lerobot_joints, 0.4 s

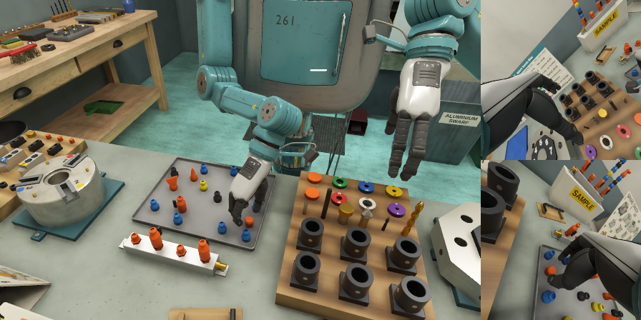R joints 24 -1 -48 88 -22 -93 74, 448 -46 44, 0 0 -100, 87 -49 0, 23, tips 15 20 124, 15 74 125, 6 44 74. L joints 39 40 -37 134 31 -105 53, 417 193 248, 0 0 -100, -100 0 0, 96, tips 15 12 123, 21 -106 124, 4 -106 125. Torso joints 430. Base. Camera 844 64 533, -74 -23 -63, -28 96 -2
{"right_j1.pos": 23.5, "right_j2.pos": -1.3, "right_j3.pos": -47.6, "right_j4.pos": 87.5, "right_j5.pos": -21.8, "right_j6.pos": -93.2, "right_j7.pos": 73.7, "right_grip.pos": 24, "right_thumb_x.pos": 15.3, "right_thumb_y.pos": 20.3, "right_thumb_z.pos": 124.0, "right_index_x.pos": 15.1, "right_index_y.pos": 73.8, "right_index_z.pos": 125.4, "right_middle_x.pos": 6.5, "right_middle_y.pos": 43.7, "right_middle_z.pos": 74.0, "left_j1.pos": 39.1, "left_j2.pos": 39.5, "left_j3.pos": -36.6, "left_j4.pos": 134.2, "left_j5.pos": 31.4, "left_j6.pos": -105.0, "left_j7.pos": 53.2, "left_grip.pos": 100, "left_thumb_x.pos": 15.2, "left_thumb_y.pos": 12.0, "left_thumb_z.pos": 123.1, "left_index_x.pos": 21.2, "left_index_y.pos": -105.7, "left_index_z.pos": 124.2, "left_middle_x.pos": 4.1, "left_middle_y.pos": -106.2, "left_middle_z.pos": 125.3, "t1.pos": 430.4, "forward.pos": 0.0, "left.pos": 0.0, "turn_left.pos": 0.0}

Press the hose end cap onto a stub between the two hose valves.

{"right_j1.pos": 23.6, "right_j2.pos": -1.3, "right_j3.pos": -48.1, "right_j4.pos": 86.7, "right_j5.pos": -21.8, "right_j6.pos": -93.0, "right_j7.pos": 74.8, "right_grip.pos": 25, "right_thumb_x.pos": 15.3, "right_thumb_y.pos": 21.2, "right_thumb_z.pos": 124.0, "right_index_x.pos": 15.1, "right_index_y.pos": 72.3, "right_index_z.pos": 125.4, "right_middle_x.pos": 6.5, "right_middle_y.pos": 43.7, "right_middle_z.pos": 74.2, "left_j1.pos": 39.0, "left_j2.pos": 39.6, "left_j3.pos": -36.6, "left_j4.pos": 134.1, "left_j5.pos": 31.3, "left_j6.pos": -104.8, "left_j7.pos": 53.2, "left_grip.pos": 100, "left_thumb_x.pos": 15.2, "left_thumb_y.pos": 12.0, "left_thumb_z.pos": 123.1, "left_index_x.pos": 21.2, "left_index_y.pos": -105.7, "left_index_z.pos": 124.2, "left_middle_x.pos": 4.1, "left_middle_y.pos": -106.2, "left_middle_z.pos": 125.3, "t1.pos": 431.1, "forward.pos": 0.1, "left.pos": 0.0, "turn_left.pos": 0.0}
